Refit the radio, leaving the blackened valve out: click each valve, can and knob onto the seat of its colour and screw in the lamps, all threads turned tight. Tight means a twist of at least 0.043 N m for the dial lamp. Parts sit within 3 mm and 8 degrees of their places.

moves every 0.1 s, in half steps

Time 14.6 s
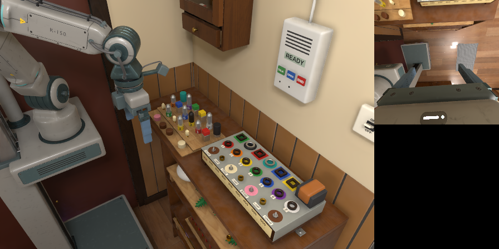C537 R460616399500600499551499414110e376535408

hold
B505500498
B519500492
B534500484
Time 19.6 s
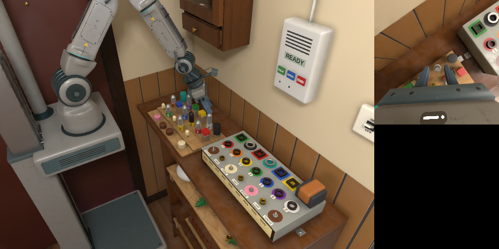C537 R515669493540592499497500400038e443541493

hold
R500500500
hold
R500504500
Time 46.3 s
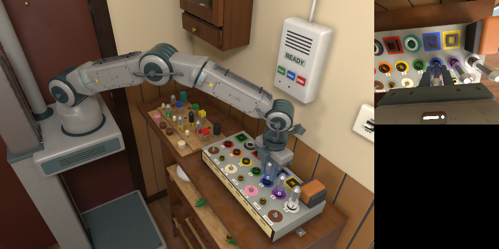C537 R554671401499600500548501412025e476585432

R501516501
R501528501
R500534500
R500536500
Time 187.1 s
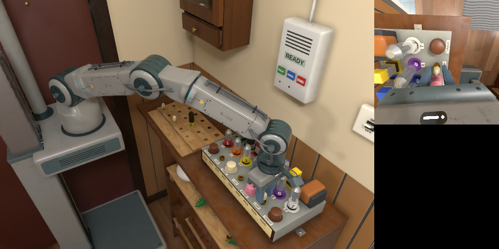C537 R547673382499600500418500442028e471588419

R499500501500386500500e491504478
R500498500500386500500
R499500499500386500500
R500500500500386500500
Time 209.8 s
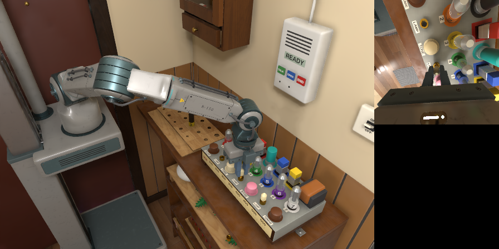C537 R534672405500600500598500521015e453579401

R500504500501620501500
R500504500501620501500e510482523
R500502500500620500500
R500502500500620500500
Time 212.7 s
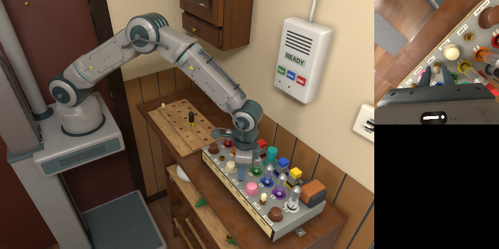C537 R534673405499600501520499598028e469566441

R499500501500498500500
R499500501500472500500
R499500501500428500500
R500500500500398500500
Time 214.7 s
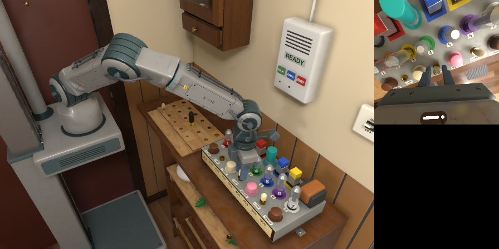C537 R534673405499600500528501404028e457572411

R499500501500388500500
R499500501500388500500
R500500500500386500500e489522470
R500502500500386500500
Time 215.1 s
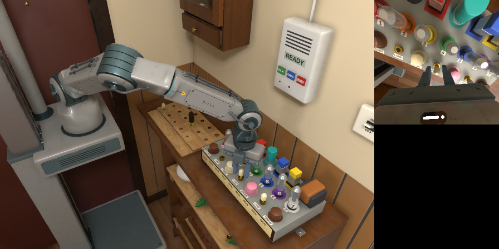C537 R534673406499600500586501448028e455575405

R500500500500388500500
R500500503500412500500
R500500500500458500500
R500500500500490500500
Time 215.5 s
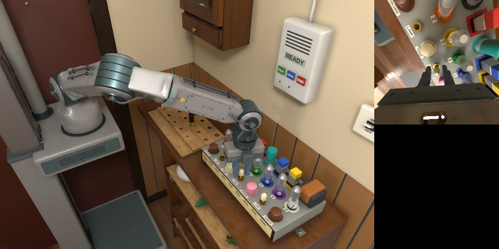C537 R534673406499600500599501517028e453578402

R500500500
hold
R500500500500500500495
hold
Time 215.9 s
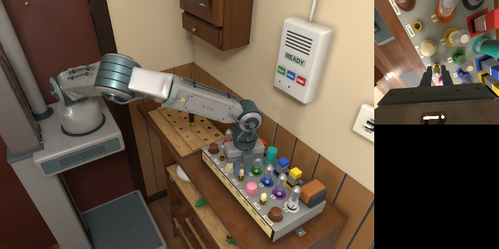C537 R534673405499600500598501518023e453578402

R500500500500500500495
hold
R500500500500500500495
hold
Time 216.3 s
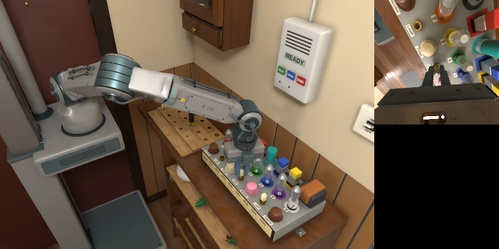C537 R534673405499600500598501518015e453579402

R499500501500500500495
hold
R499500501500526500495e500500500
R499500501500570500500
R499500501500602500500
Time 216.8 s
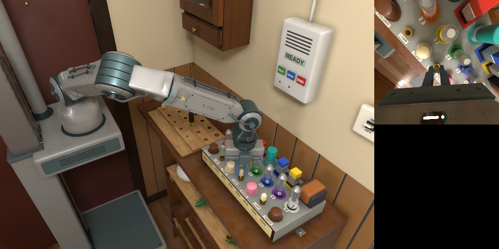C537 R534673405499600500599501484015e454578403

R500500500500612500500
R500500500500614500500e510482523
R500500500500614500500
R500500500500614500500
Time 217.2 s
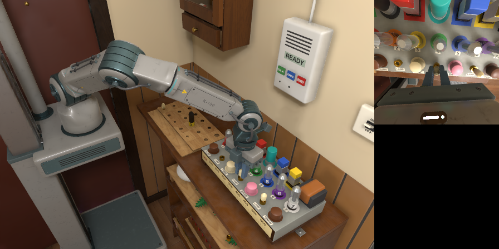C537 R534673406499600500562501421015e456573408

R500500500500614500500
R500500500500612500500e510484526
R500500500500612500500
R500500500500614500500
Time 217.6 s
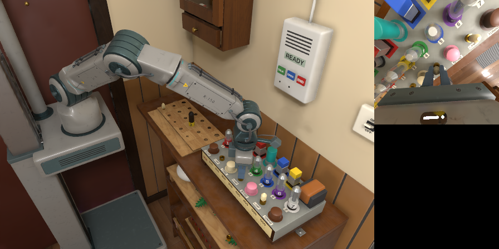C537 R534673406499600501472501404014e459570414

R500500500499614501500
R500500500499612501500e510490529
R500500500500612500500
R500500500500614500500
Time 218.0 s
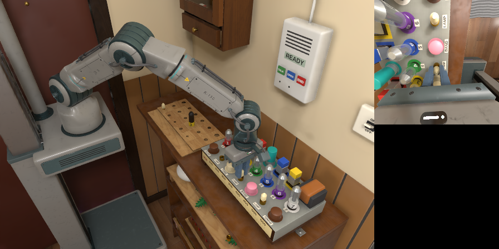C537 R534673406499600501415500448014e461567421

R500500500499614501500
R500500500499612501500
R500498500500612500500e511494530
R500498500500614500500
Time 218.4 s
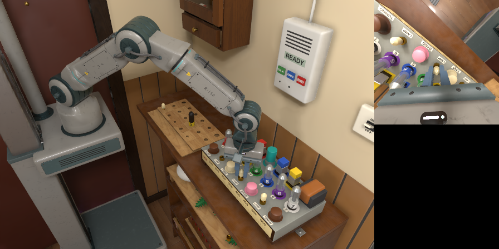C537 R534674406499600501404499530014e464566428

R500498500500614500500
R500498500499612501500e513498532
R500498500499612501500
R500498500500614500500
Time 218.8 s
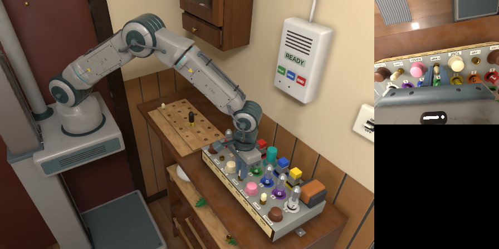C537 R534674406499600500469499595014e467565435

R500498500500614500500
R500498500500588500500
R500498500500542500500
hold
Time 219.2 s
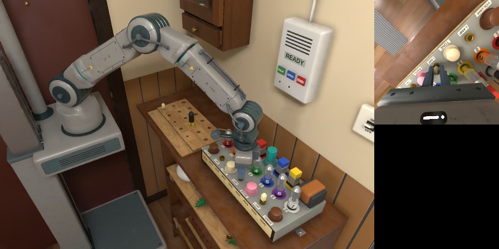C537 R534674406499600500519500598014e470566441

hold
R500498500500500500500
hold
R500498500500500500514
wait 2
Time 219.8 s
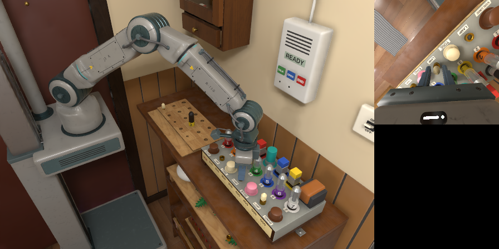C537 R534673406499600500519500598028e470566441

hold
R500500500500474500500
R499500501500430500500e489496473
R499500499500398500500
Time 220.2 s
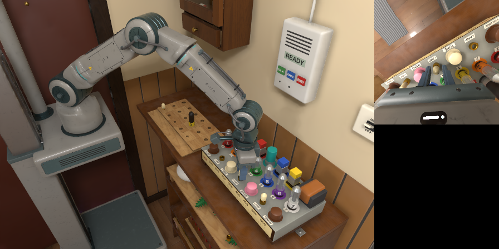C537 R534674406499600500495500600028e469566439

R499500499500388500500
R500500500500388500500
R499500501500386500500
R500500500500386500500e485504462
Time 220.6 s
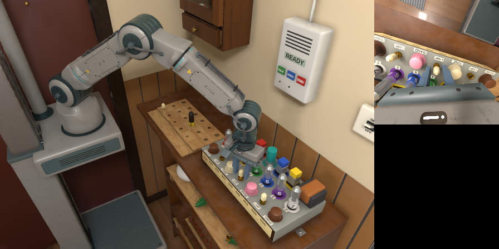C537 R534673406499600500416499554028e466565432

R500500500500388500500
R500500500501388501500
R499500501501386501500
R500500500500386500500e486508464
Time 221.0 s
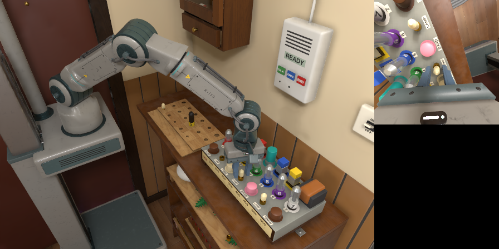C537 R534674406499600500404499473028e463567425

R500500500500388500500
R500500500500388500500
R499502501500388500500
R499500501500386500500e486514464
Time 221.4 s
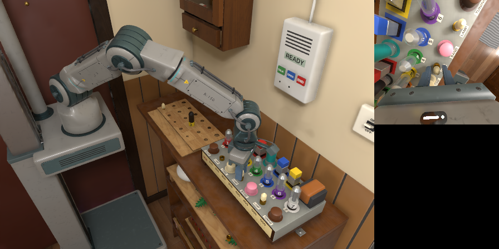C537 R534674406499600500456500410028e460568418

R500500500500386500500
R501500499500388500500
R500500500500388500500
R500500500500386500500
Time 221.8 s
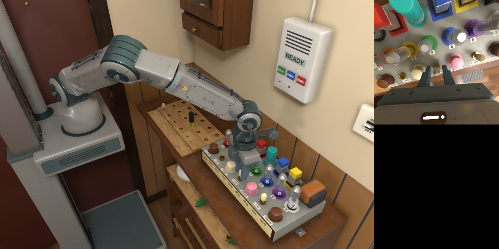C537 R534673406499600500538500408028e457572411

R499500501500386500500e487522468
R500500500500388500500
R500500500500388500500
R500500500500386500500
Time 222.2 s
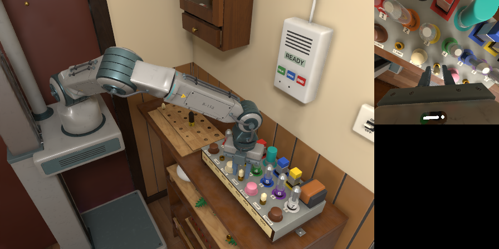C537 R534673406499600500594501467028e455576405

R500500500500386500500e490524474
R500500500500412500500
R500500500500458500500
hold
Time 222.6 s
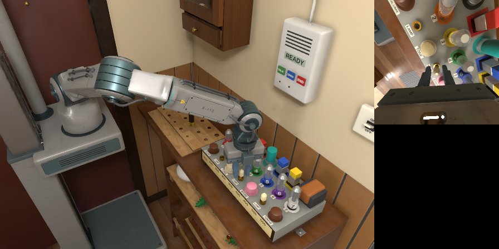C537 R534674406499600500598501517028e453580401

hold
hold
R500500500500500500495
hold
R500500500500500500495
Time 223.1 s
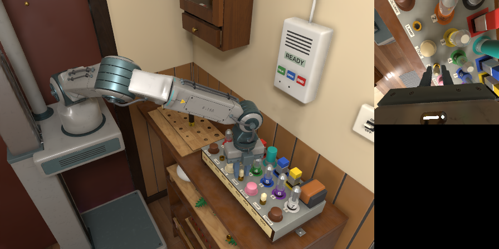C537 R534674406499600500598501517023e453580401

R500500500500500500495
R500500500500500500495
R500500500500500500495
R500500500500500500495
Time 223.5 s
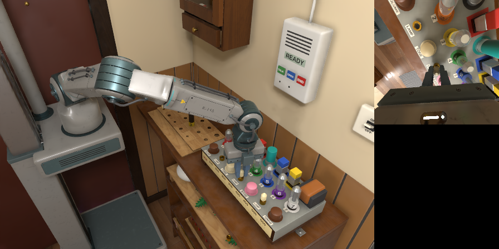C537 R534674406499600500598501517015e453580401

hold
R499500501500526500495
R499500501500570500500
R500500500500602500500
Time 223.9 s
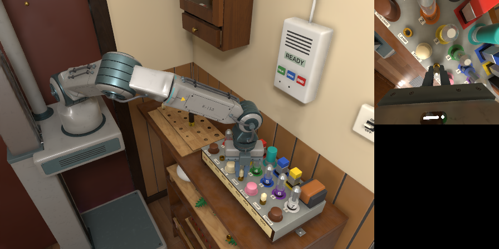C537 R534674406500600500599501484014e454578403

R500500500500612500500e509482522
R500500500500614500500
R500500500500614500500
R500500500500614500500
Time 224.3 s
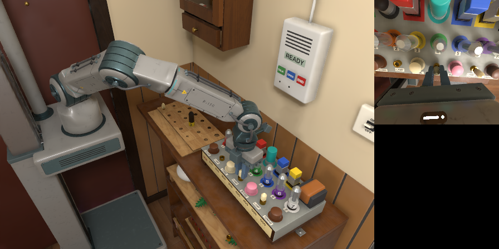C537 R534674406499600500553501415014e456574408

R500500500500612500500e510484523
R500500500500612500500
R500500500500614500500
R500500500500614500500
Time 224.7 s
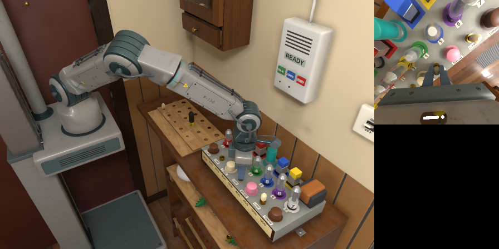C537 R534674406499600500471500404014e459570414

R500498500500612500500e511488527
R500498500500612500500
R500498500500614500500
R500498500500614500500
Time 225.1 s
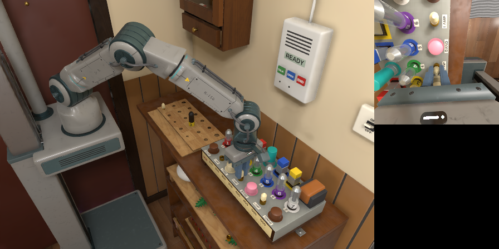C537 R534674406499600501409500458014e462567421

R500498500500614500500e511492530
R500498500500612500500
R500498500500612500500
R500498500500614500500
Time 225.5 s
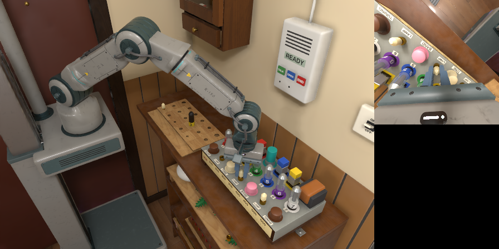C537 R534674406499600501408499540014e464566428

R500498500500614500500e513496529
R500498500500612500500
R500498500500612500500
R500498500500614500500
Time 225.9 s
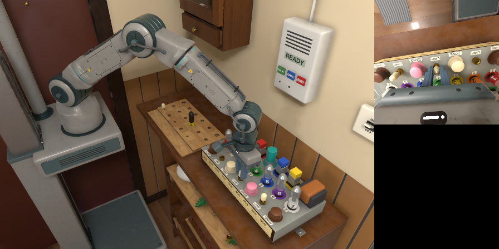C537 R534674406499600501468499595015e468566435

R500498500500614500500e513502532
R500498500499590501500
R500498500499544501500
R500498500500512500500
